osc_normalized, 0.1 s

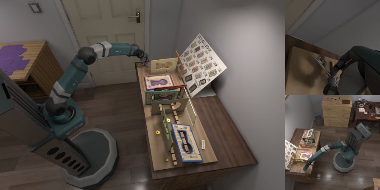R 790 -2 39, 6 -21 -98, 96 27 0, 0, tips 18 35 106, 19 55 108, 7 44 64. Base. Camera 104 -695 811, 43 47 -77, 72 -69 -2

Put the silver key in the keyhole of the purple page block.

[0.000, -0.001, 0.046, 0.000, 0.000, 0.000, 1.00, 0.000, 0.000, 0.000, 0.000, 0.000, 0.000, 0.000, 0.000, 0.000, 0.000, 0.000, 0.000]
